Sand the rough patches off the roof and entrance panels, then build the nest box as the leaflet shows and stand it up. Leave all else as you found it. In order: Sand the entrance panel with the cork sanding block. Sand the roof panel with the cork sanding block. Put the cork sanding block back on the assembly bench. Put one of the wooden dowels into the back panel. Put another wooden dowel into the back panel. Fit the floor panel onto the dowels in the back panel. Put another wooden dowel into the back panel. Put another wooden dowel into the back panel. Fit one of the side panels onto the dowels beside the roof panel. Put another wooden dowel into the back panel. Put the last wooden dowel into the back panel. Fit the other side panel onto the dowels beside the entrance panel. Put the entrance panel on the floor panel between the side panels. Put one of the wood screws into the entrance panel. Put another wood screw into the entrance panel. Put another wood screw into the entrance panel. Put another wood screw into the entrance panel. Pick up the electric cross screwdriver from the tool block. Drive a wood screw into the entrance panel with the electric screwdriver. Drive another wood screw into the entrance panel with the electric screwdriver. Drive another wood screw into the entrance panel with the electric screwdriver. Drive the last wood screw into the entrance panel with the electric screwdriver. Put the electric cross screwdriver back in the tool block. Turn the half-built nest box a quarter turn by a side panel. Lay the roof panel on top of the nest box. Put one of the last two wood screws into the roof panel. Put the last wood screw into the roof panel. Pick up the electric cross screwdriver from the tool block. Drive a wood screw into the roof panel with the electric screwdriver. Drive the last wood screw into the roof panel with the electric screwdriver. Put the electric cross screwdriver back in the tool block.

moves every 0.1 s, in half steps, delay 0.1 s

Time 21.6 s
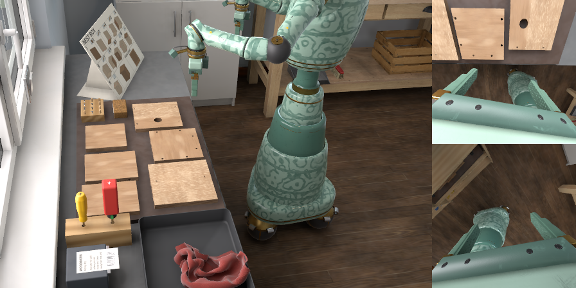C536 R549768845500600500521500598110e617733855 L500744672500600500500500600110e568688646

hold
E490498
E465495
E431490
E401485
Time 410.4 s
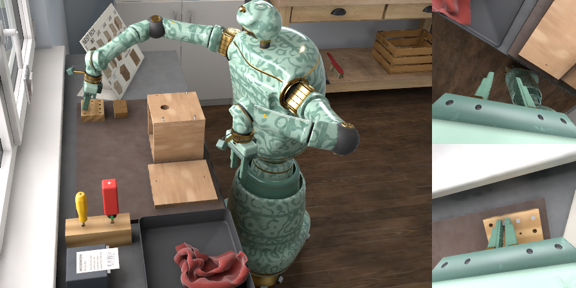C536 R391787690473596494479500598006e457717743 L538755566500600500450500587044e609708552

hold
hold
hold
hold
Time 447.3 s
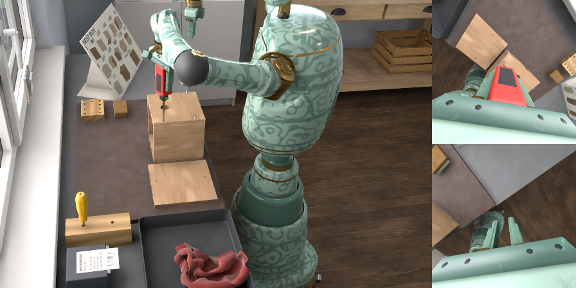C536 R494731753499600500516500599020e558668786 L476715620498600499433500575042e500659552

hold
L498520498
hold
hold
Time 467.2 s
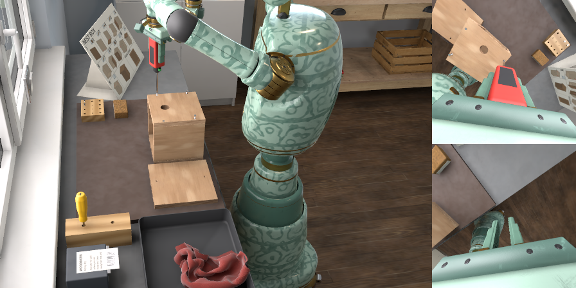C536 R494731752499600500516500599020e558668786 L466711661499600500435500576042e492648594

L500520498
L500522498
hold
L500524498
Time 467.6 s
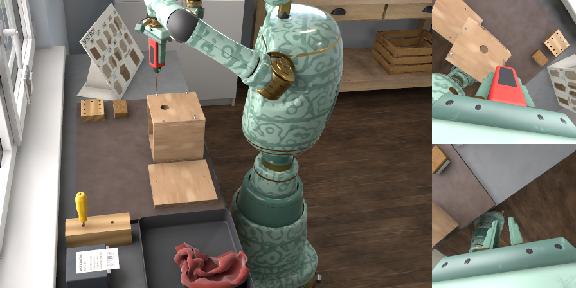C536 R494731752499600500516500599020e558668786 L466711661499600500435499576042e492648594

hold
hold
L500524500
hold
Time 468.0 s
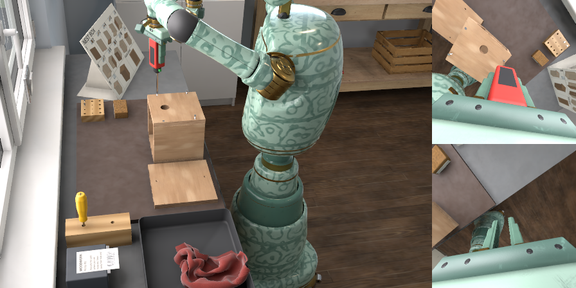C536 R494731752499600500516500599020e558668786 L466712661499600500434499576042e492648594

hold
hold
L500522498
hold
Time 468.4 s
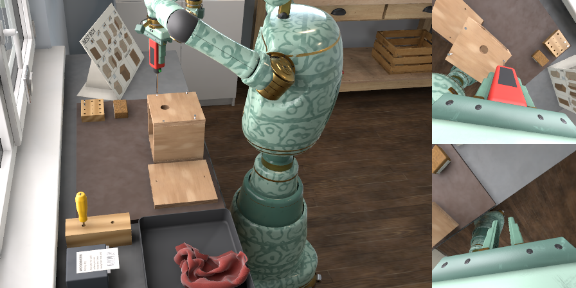C536 R494731752499600500516500599020e558668786 L466712661499600500434499575042e491648594

hold
hold
L500522500
L500522500
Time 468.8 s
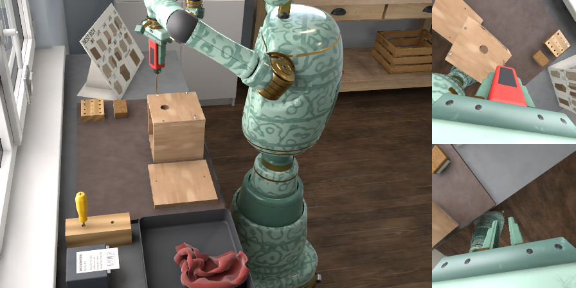C536 R494731752499600500516500599020e558668786 L466713661499600500434499575042e491648594

L500522500
hold
L500522498
L500522498
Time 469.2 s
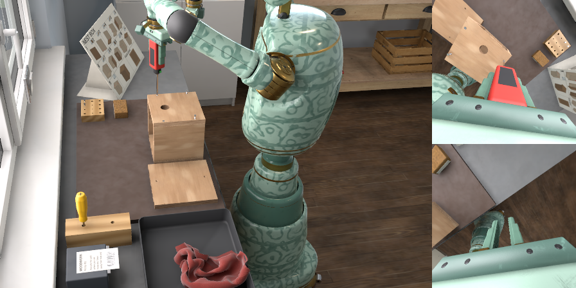C536 R494731752499600500516500599020e558668786 L466713661499600500434499575042e491648594

L500522500
L500522500
hold
L500522500
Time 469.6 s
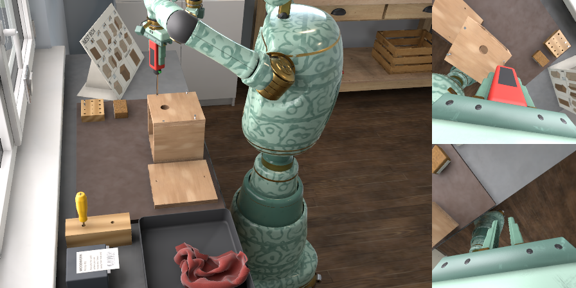C536 R494731752499600500516500599020e558668786 L466713661499600500434500575042e491649594

hold
L500522498
hold
L500522500
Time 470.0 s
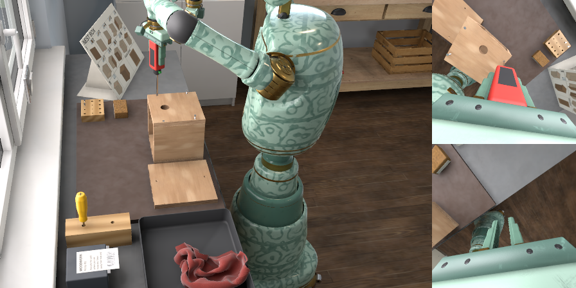C536 R494731752499600500516500599020e558668786 L466714661499600500434499575042e491649594

L500522500
hold
hold
L500522498
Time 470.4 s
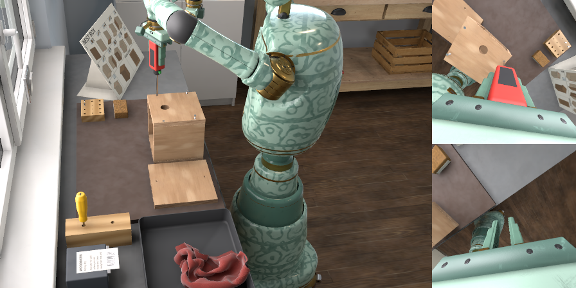C536 R494731752499600500516500599020e558668786 L466714661499600500434500575042e491649594

hold
hold
hold
hold
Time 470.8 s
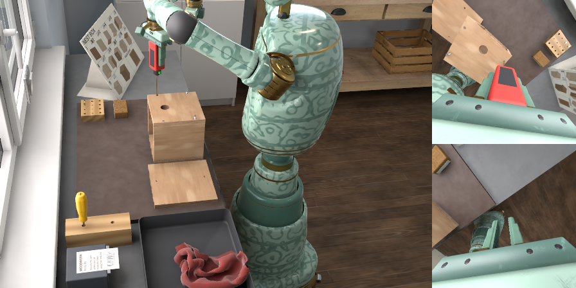C536 R494731752499600500516500599020e558668786 L466714661499600500434499575042e491649594

L500520500
hold
L500520500
hold
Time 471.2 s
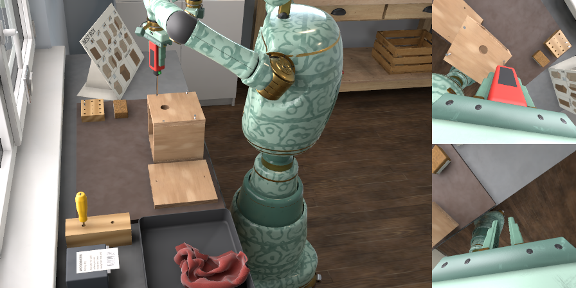C536 R494731752499600500516500599020e558668786 L466714661499600500434500575042e491649594

hold
L500520498
hold
hold
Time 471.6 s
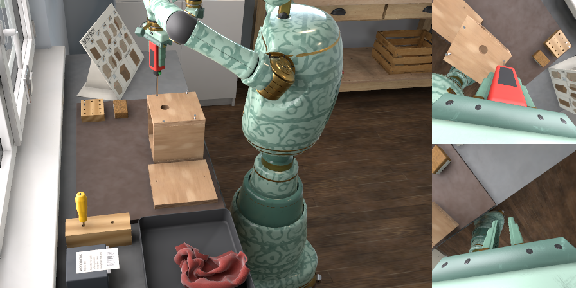C536 R494731752499600500516500599020e558668786 L466714661499600500434499575042e491649594

hold
hold
hold
hold
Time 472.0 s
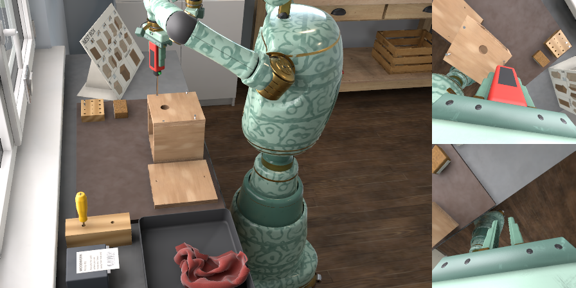C536 R494731752499600500516500599020e558668786 L466715661499600500434499575042e491649594

hold
L500520500
hold
hold
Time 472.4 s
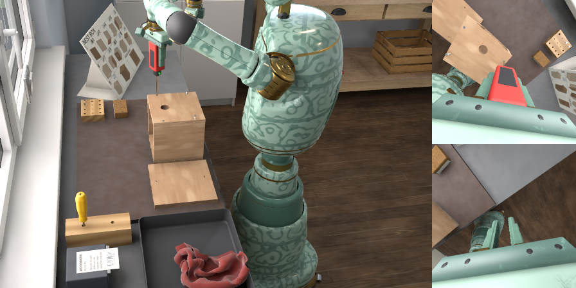C536 R494731752499600500516500599020e558668786 L466715661499600500434499575042e491649594

hold
hold
hold
hold
